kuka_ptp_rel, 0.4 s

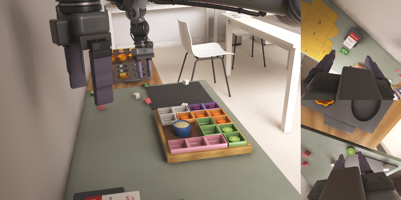R joints -28 50 -20 46 -36 16 118, 26 -572 58, 6 25 -97, -96 -25 -12, 44. L joints -1 13 -24 114 25 -108 13, 394 186 337, 5 4 -100, 22 -98 -3, 94. Torso joints 753. Base. Camera 462 658 517, -32 -86 -41, -93 37 -7

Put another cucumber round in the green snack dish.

R: PTP_REL {A1 11.63, A2 -5.59, A3 -8.75, A4 -15.75, A5 0.10, A6 4.54, A7 -5.73}
R: GRIP(40.5)
